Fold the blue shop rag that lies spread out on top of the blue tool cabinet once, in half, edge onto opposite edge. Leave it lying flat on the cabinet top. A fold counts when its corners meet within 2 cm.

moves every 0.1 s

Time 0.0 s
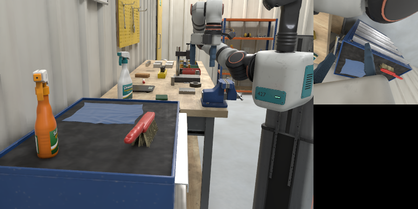C515 R555537529500600499564499423096e557514587

R500500498500500500460
R499499496499503499460
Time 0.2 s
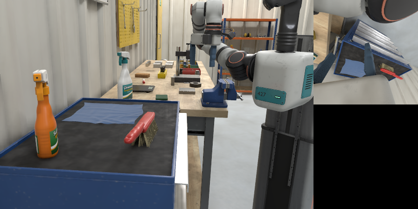C515 R555537529501600499563499423096e557514587

R496498493498507499460
R490496487496514497460
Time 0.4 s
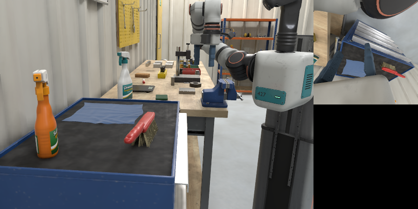C515 R554536528502600497558496418057e557513587

R483494480493523495460
R477494476491529494477
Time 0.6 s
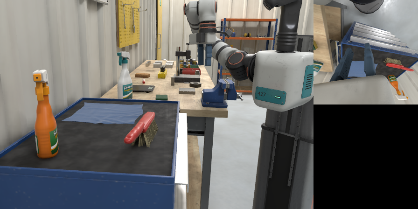C515 R549535523505599490540489409030e557512586

R473495475491532493500
R470496476492534492500
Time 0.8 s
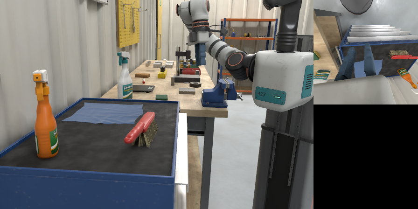C515 R543534518508598483516482403030e555510584

R467497478493535492500
R465499480494535493500
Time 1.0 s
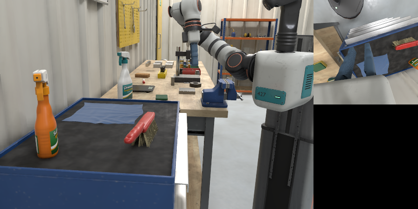C515 R535534514508597476488477403030e554509583

R464501482494535493500
R462503484495535493500
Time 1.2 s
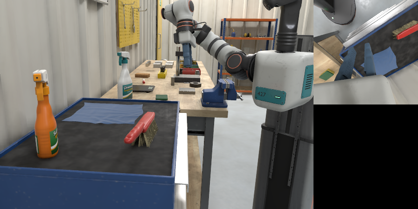C515 R527534510507595470462475411030e552507581

R460504487495535492500
R459506490496536493500
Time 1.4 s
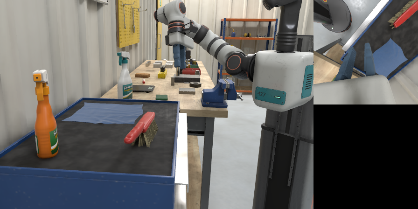C515 R518536508505594466438476425030e551506579

R458508492496536493500
R457509495496536493500
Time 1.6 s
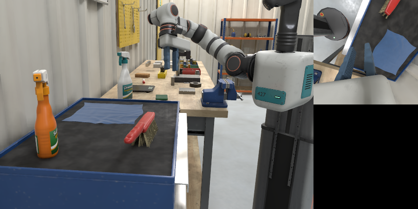C515 R509538507500593463419478445030e549505577

R456511498497535493500
R455512502497535494500
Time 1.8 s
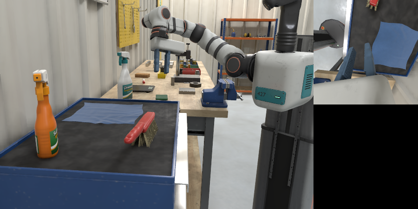C515 R499540507495592462407482469030e547505575

R455514505497536495500
R456515509497536495500
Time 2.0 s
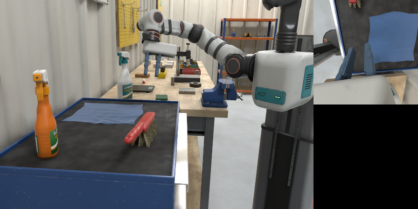C515 R489544508489592462401486496030e545505573

R456516512498536495500
R455517516498536496500
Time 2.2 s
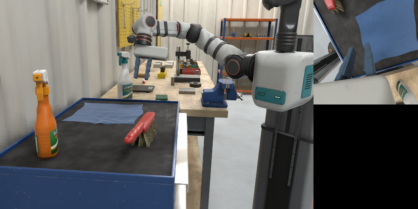C515 R479547512483592464403491523030e542505570

R456517519497536498500
R457517523497537499500
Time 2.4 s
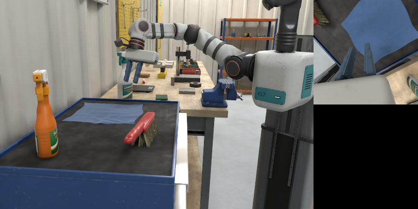C515 R469551516475591468413494549030e540506568

R458518527497537499500
R459517531497536500500
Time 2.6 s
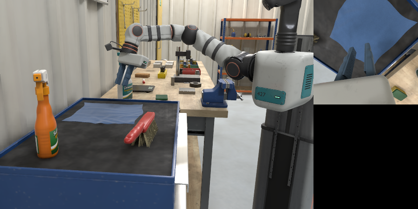C515 R460556522469591474430496571030e538507566

R460516534498536502500
R462515538497536504500
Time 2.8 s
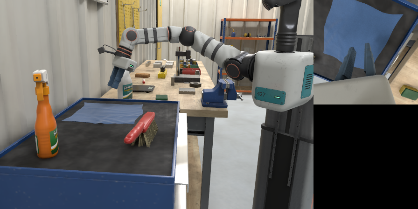C515 R451559530461590482451497587030e535508564

R464513541497536506500
R468510541497533507500
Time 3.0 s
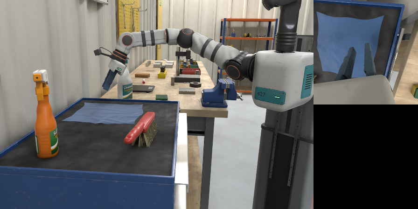C515 R443562539454588491476498597030e533510562

R473507538498529508500
R481504529498522507500
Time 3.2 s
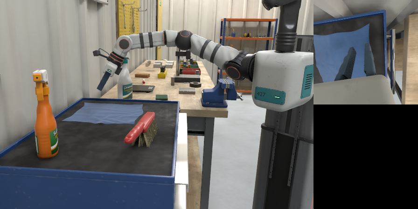C515 R437564547449586499496499600030e531512561

R489501518499513505500
R496499509500507503500
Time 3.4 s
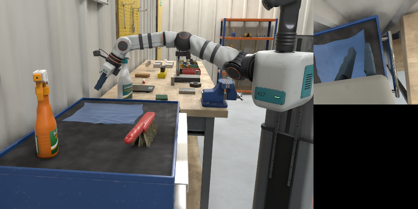C515 R435564550446584502504500600030e531513560

R499499503
R501499500
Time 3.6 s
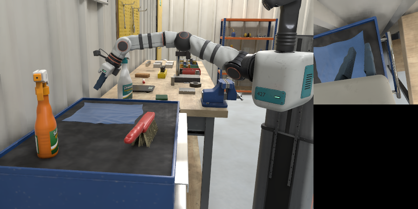C515 R435564551446584503506500600030e530513560

hold
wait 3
R503499499
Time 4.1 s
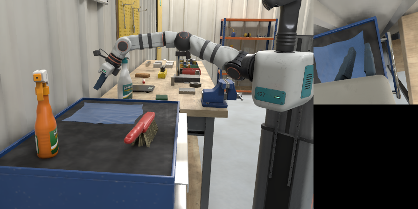C515 R435564551446584503506500600030e530513560

R504499499
hold
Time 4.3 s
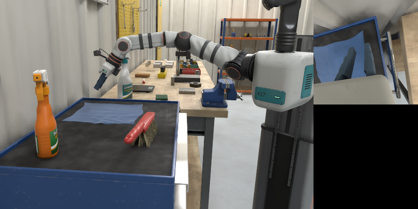C515 R435564551446584503506500600030e531513560

hold
R502501500
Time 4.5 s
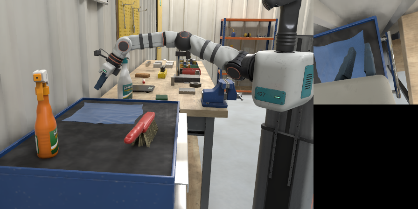C515 R435564551446584503506500600030e531513560

R503509499
R504519497
